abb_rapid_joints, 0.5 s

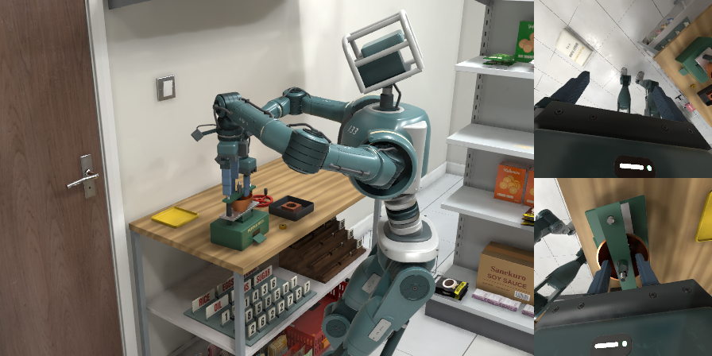R joints 95 34 -102 95 -86 80 -6, 483 -140 174, 0 0 -100, 92 -40 0, 44. L joints 121 50 -103 100 112 -97 50, 442 238 354, 0 0 -100, 0 -100 0, 110. Torso joints 413. Base. Camera 184 1636 904, 11 -93 -35, -99 -11 0
T_ROB_R: MoveAbsJ [95.5,34.0,-102.2,94.6,-86.1,80.5,-6.3], vmax, fine, tool0;
T_ROB_R: g_MoveTo 43.8;
T_ROB_L: MoveAbsJ [121.4,49.6,-103.2,100.5,111.6,-97.3,49.9], vmax, fine, tool0;
T_ROB_L: g_MoveTo 110.0;
Set_torso [413.4];
Set_base [0.0,0.0,0.0];

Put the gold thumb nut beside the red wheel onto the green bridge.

T_ROB_R: MoveAbsJ [99.3,34.6,-99.7,94.8,-82.7,84.9,-6.4], vmax, fine, tool0;
Set_base [0.1,-0.1,0.0];
